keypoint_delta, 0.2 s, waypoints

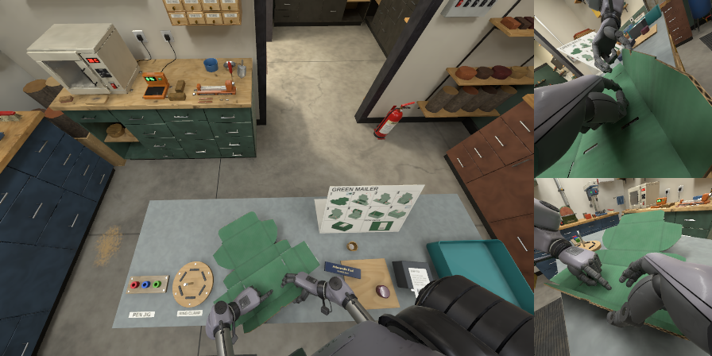R 99 918 -82, -57 71 -42, -61 -3 79, 59, tips 17 10 125, 24 84 125, 5 85 125, -11 40 66, -27 37 60. L -42 985 -105, 25 96 15, -82 29 -48, 0, tips 33 -78 95, 27 -115 119, 5 -40 64, -11 -38 58, -27 -36 54. Base. Camera 973, 0 89 46, 100 0 0

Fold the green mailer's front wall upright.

R477521520536487479548519448t499507499i500500500m500501500r500500500l500500501 L502504499493501496494502496t500500500i498523507m500500500r500500500l500500500 B500500500
